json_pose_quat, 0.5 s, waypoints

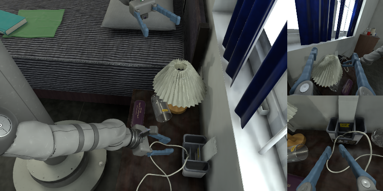R 597 -22 62, 71 28 -64, 37 -93 0, 28. L 512 296 371, 67 -74 -7, -74 -67 -1, 124. Camera 574 -380 814, -12 61 -78, 98 19 0
{"right": {"position": [0.597, -0.022, 0.062], "rotation": [0.078, -0.890, -0.170, -0.416], "gripper": 0.028}, "left": {"position": [0.512, 0.296, 0.371], "rotation": [0.273, 0.666, -0.301, 0.625], "gripper": 0.124}}

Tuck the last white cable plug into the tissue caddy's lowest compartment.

{"right": {"position": [0.573, -0.031, 0.165], "rotation": [0.081, -0.891, -0.167, -0.415], "gripper": 0.066}}
